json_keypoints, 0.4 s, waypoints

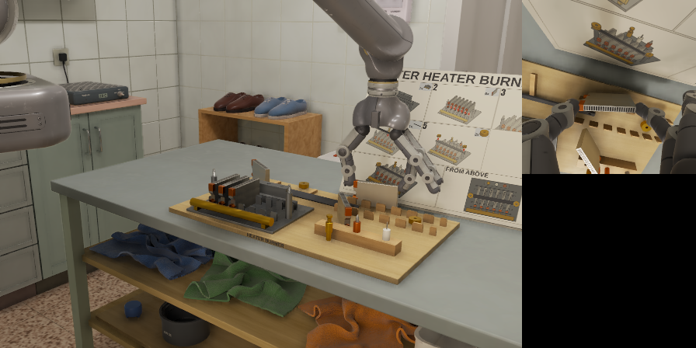R 755 -131 72, 1 -1 -100, 52 -86 1, 87, tips 0 -59 176, 30 116 165, 0 52 178, -30 115 164. Base. Camera -45 -833 389, 56 78 -28, 81 -58 1
{"arm": {"points": [754.4, -129.4, 191.7, 727.6, -85.0, 70.9, 782.9, -177.0, 72.5], "thumb": [0.0, -58.8, 176.0], "index": [30.3, 115.8, 164.6], "middle": [0.0, 51.9, 178.2], "ring": [-30.3, 115.5, 164.3]}, "base": [0.0, 0.0, 0.000]}

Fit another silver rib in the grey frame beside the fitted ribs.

{"arm": {"points": [751.0, -127.9, 246.2, 727.3, -90.6, 125.5, 777.0, -168.4, 127.0], "thumb": [0.0, -45.1, 174.9], "index": [30.3, 107.2, 171.0], "middle": [0.0, 33.1, 176.0], "ring": [-30.3, 102.6, 172.9]}}
